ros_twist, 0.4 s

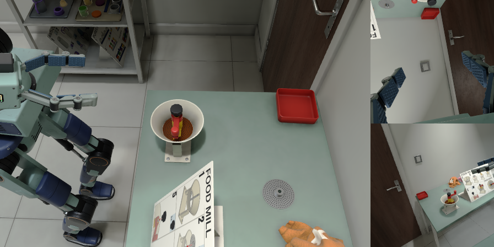R 341 -106 402, 83 45 -34, -49 87 -6, 114. Camera 614 -530 888, -9 57 -82, 99 14 -2

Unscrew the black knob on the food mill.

twist: {linear: {x: 0.073, y: 0.063, z: -0.055}, angular: {x: -0.38, y: 0.54, z: 0.04}}
gripper: {position: 0.106}
